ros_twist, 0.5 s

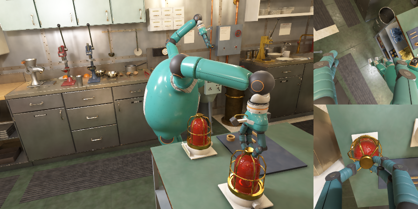R 188 -735 206, 0 1 -100, -16 99 1, 21, tips 0 -19 145, 12 23 146, -12 15 146. L 310 423 438, 34 -28 -90, -29 -94 18, 126, tips 0 75 145, 12 -74 147, -12 -74 147. Base. Camera -108 -1308 617, -2 93 -37, 100 0 -6

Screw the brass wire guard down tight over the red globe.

right_twist: {linear: {x: -0.007, y: -0.008, z: -0.002}, angular: {x: -0.01, y: 0.01, z: -2.02}}
right_gripper: {position: 0.006}
right_thumb: {thumb_x: 0.000, thumb_y: 0.008, thumb_z: -0.004}
right_index: {index_x: 0.000, index_y: -0.006, index_z: -0.002}
right_middle: {middle_x: 0.000, middle_y: -0.007, middle_z: -0.002}
left_twist: {linear: {x: 0.000, y: 0.000, z: 0.000}, angular: {x: 0.00, y: 0.00, z: 0.00}}
left_gripper: {position: 0.126}
left_thumb: {thumb_x: 0.000, thumb_y: 0.000, thumb_z: 0.000}
left_index: {index_x: 0.000, index_y: 0.000, index_z: 0.000}
left_middle: {middle_x: 0.000, middle_y: 0.000, middle_z: 0.000}
cmd_vel: {linear: {x: 0.000, y: 0.000}, angular: {z: 0.000}}
